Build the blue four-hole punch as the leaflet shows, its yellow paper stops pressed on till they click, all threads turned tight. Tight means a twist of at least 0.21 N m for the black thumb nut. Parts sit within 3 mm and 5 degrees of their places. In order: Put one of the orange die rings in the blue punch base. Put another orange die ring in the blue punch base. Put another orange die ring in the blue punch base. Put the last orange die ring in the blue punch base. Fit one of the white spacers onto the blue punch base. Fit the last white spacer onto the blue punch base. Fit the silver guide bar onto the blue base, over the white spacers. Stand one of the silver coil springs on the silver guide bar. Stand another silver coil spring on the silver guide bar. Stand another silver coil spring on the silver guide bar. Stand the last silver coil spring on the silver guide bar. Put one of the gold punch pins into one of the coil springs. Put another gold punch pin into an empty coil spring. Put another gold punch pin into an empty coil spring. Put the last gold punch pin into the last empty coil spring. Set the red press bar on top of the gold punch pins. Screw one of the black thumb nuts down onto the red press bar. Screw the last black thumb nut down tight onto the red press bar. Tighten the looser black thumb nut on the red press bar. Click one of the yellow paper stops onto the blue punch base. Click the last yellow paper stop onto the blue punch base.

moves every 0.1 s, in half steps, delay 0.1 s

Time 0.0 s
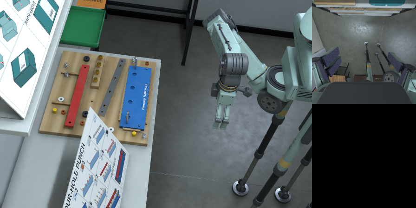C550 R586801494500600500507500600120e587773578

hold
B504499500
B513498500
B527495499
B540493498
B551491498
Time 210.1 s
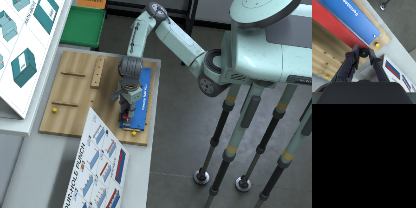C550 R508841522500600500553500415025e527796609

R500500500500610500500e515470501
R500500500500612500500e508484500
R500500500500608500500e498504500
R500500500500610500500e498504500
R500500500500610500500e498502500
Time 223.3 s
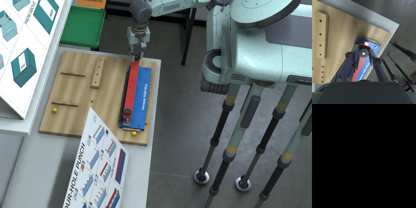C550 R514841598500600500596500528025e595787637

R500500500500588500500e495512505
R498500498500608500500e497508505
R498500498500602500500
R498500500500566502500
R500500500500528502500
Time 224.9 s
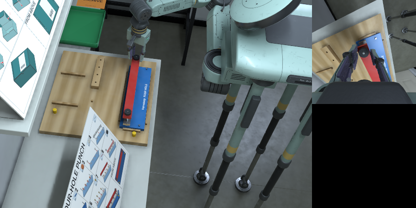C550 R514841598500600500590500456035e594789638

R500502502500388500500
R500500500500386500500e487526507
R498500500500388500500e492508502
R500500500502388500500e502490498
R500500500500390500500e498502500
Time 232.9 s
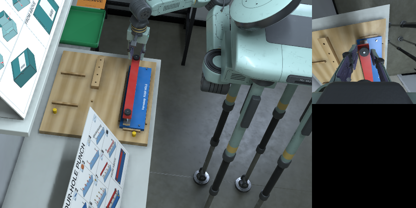C550 R513840598500600500597500477036e594788637

R437482447500494500500e405512499
R417494433500488500500e386500485
R412498428502482500500e385488471
R409500426500478500500e387490464
R412502428500474502500
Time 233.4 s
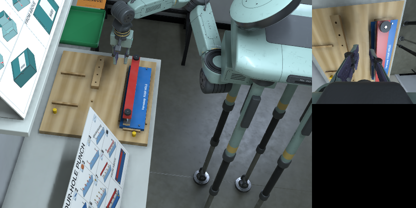C550 R497834584501600500599499485029e571787634

R412500428500472502500
R412500428500472502500
R410502428498472502500
R410502428498472502500e409508434
R409504426500472502500e414506427
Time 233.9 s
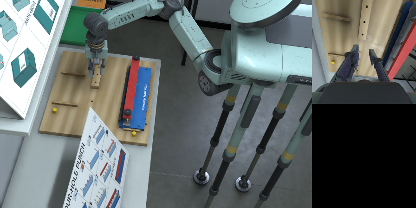C550 R472835563501600500599499511029e543788621

R409504426500470502500e416510420
R409510426500470502500e421516415
R410514428498472502500e427522412
R410522428498476502500e429526405
R415532433500482502500e442528407
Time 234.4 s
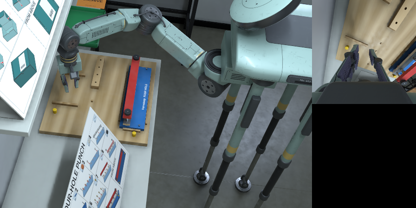C550 R448837544501600500593499536029e521791599

R428550445500486502500e453534420
R446564459e467538444
R471558480e485530479
R488540494501498504500
R498518502
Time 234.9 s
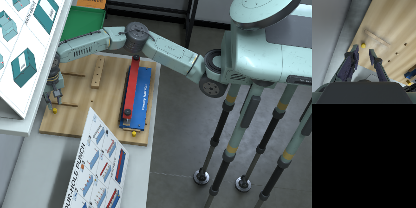C550 R435849533501600500590499543029e510799580

hold
R498502502498500500500
hold
hold
R498524500
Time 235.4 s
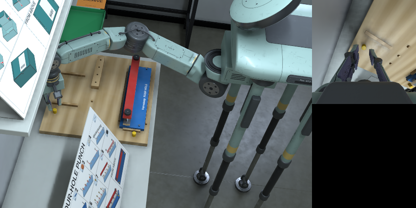C550 R435851533500600500590500544029e510800582

R498548502
R498552502
R500536500
R500518498
R500506500
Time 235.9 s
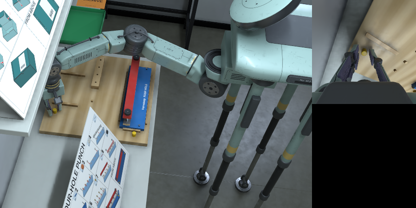C550 R434860533500600500590500544029e509805583

hold
R500500500500500500478
R500500500
R500502500
hold
hold
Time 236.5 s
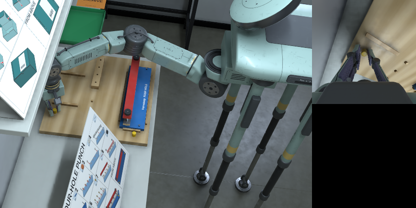C550 R434861533500600500590500544020e509806583

hold
hold
hold
R502468500
R508436500500498500500e505464495
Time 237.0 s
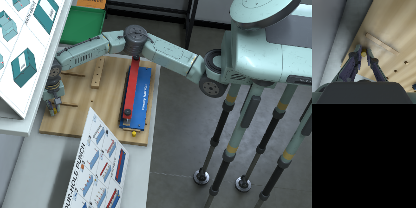C550 R434861533500600500590500544014e509806583

R526408496500494500500e515448505
R550406493500488500500e520446518
R573420488500480500500e528452535
R595438485500474498500e535460547
R607460484500472498500
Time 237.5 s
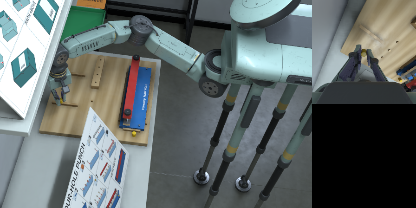C550 R444840532499600500586501551014e514794587

R613474483500470498500
R617486482502470498500e533486548
R617492482502470498500e532488542
R621496481500468498500e529492539
R621500481499468496500e526496533
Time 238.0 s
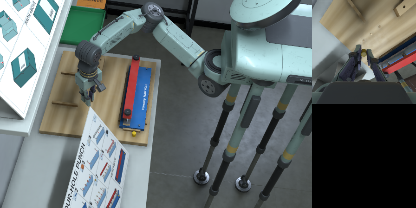C550 R473834527498600501570501572014e524789601

R617500482499470496500e520498526
R618502479499470496500e517500523
R619500481500474498500e516498517
R615506482500478498500e513496511
R599524484500484498500
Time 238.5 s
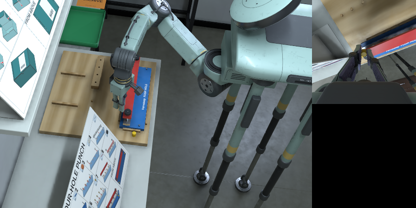C550 R504833522499600500548500588014e530787608

R579546486499490496500
R545574492
R516588496
R502574498
R500544498
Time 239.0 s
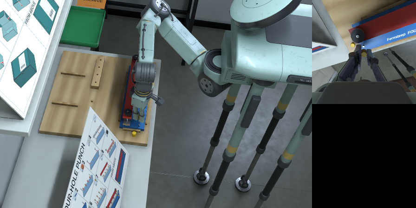C550 R520848520500600500541500591014e529792609

R500518500
hold
hold
R500500500
R500502500
R500508500
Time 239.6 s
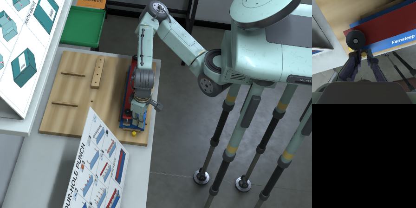C550 R520853520500600500541500591014e528795610

R500516500e502498500
Re502498500
R500504500
hold
hold
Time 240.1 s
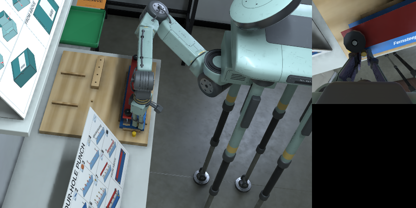C550 R520856520500600500541500591014e528795610

R500506500
R500510500
R500514500
R500516500
hold
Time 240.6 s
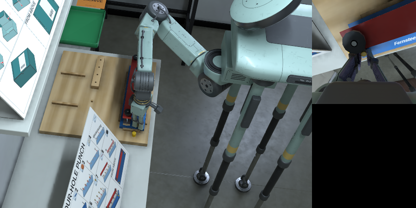C550 R520857520500600500541500591014e528795610

hold
R500506500
R500498500
R500496500
hold
hold
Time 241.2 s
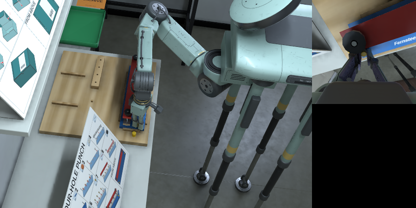C550 R520857520500600500541500591014e528795610

R500496500500500500510
hold
hold
hold
hold
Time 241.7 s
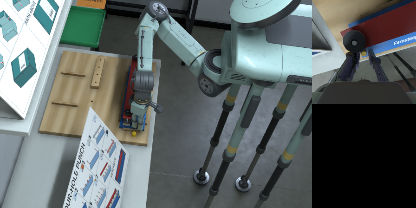C550 R520856520500600500541500591024e528795610

hold
R500470500500492500500
R498438500500478500505
R498426498500446500500
R497430495500412500500e482512486
R495438489500392500500e474516477
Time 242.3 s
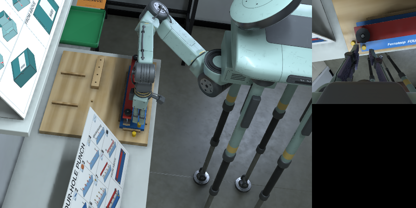C550 R520844519500600500515500599029e528794609

R492446483500388500500e480498474
R486466473500386500500e473500461
R481490461502388500500e472494459
R484528465500400500500e474512465
R488554476500418502500e482522484
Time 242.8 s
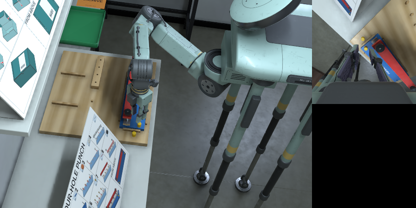C550 R517835514501600500431501573029e521795601

R495556489500450502500e495508497
R497538497500482500500e503498503
R500518500498498500500e503500505
hold
hold
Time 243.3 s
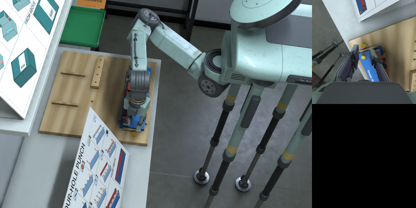C550 R516846510500600500409500541029e519797600

hold
R500518500
R500538500
R500550500
R500548500
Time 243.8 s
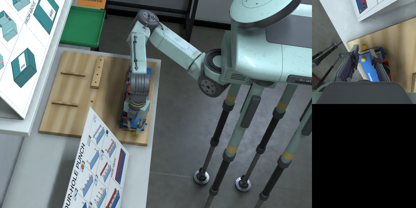C550 R516851510500600500409500541029e519800600

R502540502
R500524500
R500512500
hold
hold
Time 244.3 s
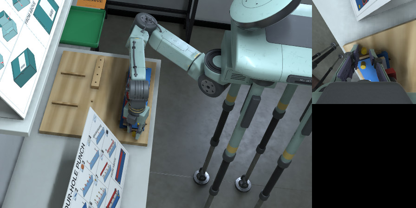C550 R516858511500600500409500541029e518804601

R500500500500500500478
hold
R500502500
hold
hold
hold
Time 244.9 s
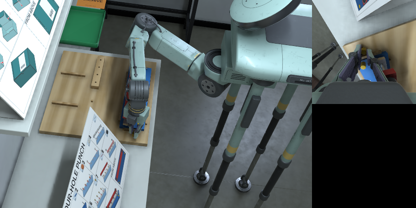C550 R516858510500600500409500541014e518804601

hold
hold
R500468500e506478499
R500434500e509460496
R500406502
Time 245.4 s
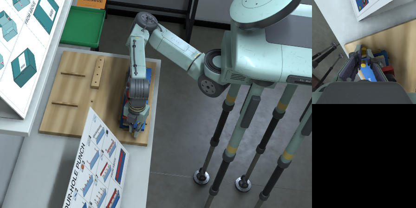C550 R516854510500600500409500541013e518803601

R500398510
R503414538502504500500
R508440572502508500500e546486557
R512472598500512500500e566502583
R513492612500516498500e596492599
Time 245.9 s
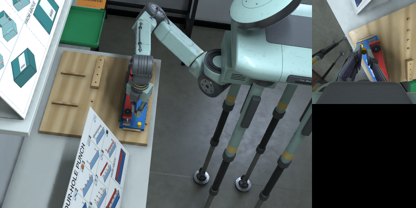C550 R517833521499600500410500544013e525794606

R514502618502520498500e606498597
R514500618502524500500e618494586
R514500618502524500500e624498578
R515500620502524500500e626506568
R514502618502524500500e631502554
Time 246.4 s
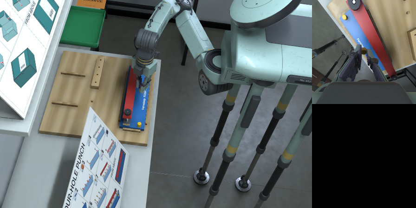C550 R520833548500600500419500559013e553794630

R512506616502524500500e630502540
R514508618502524500500e635494527
R514514618500524500500e623508519
R513524614500522500500e613508509
R512536606502518500500e599508502
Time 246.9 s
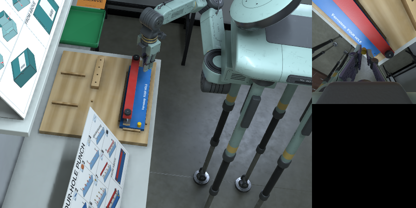C550 R524835582500600499435501576013e587796640

R510558588502512500500e572524502
R506572562502506500500e547542508
R503562530e522536507
R500540510
R500520500
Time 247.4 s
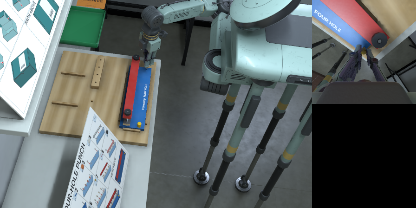C550 R526850599500600500441500581013e604803641

hold
hold
hold
R500508500
R500516500
hold
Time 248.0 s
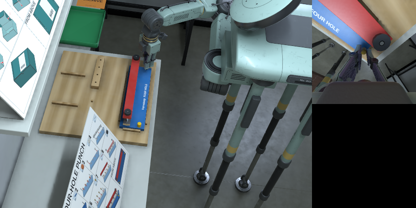C550 R526853598500600500441500581013e604804642

R500504500
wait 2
R500506500
R500512500
R500514500
R500514500
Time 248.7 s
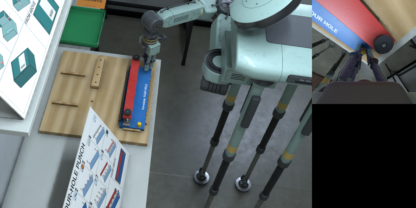C550 R526854598500600500441500581013e604806642

R500516500
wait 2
R500506500
R500498500
R500496500
hold
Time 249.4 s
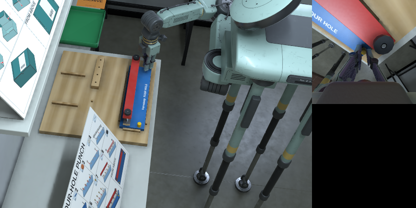C550 R526855598500600500441500581013e604806642

hold
R500496500500500500511
hold
hold
hold
hold
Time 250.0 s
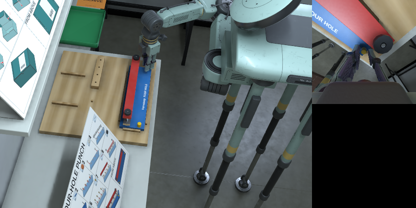C550 R526854598500600500441500581024e604806642

hold
R502480500
R500456500e503474495
R500426498e498456490
R501408494e493448487
R500396482e484444485
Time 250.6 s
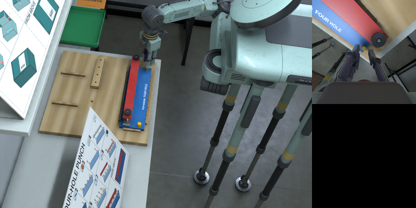C550 R526846598500600500441500581024e604801641

R498400466e476444485
R495418444e467442483
R497446431
R497470441
R497486462e471494498
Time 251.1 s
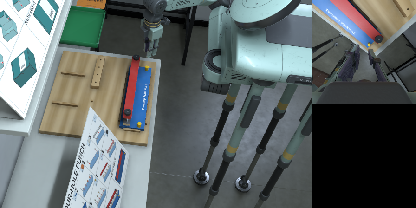C550 R526824590500600500441500581024e597786637

R498496484e482508504
hold
hold
hold
hold
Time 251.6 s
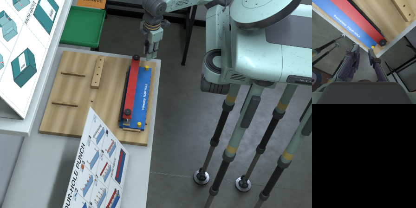C550 R525821583500600500441500581024e593786636

hold
hold
hold
hold
hold
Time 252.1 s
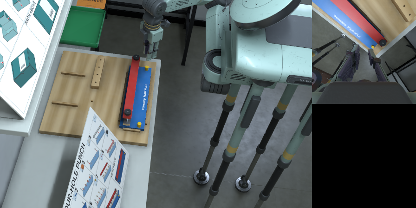C550 R525821583500600500441500581024e593786636

done
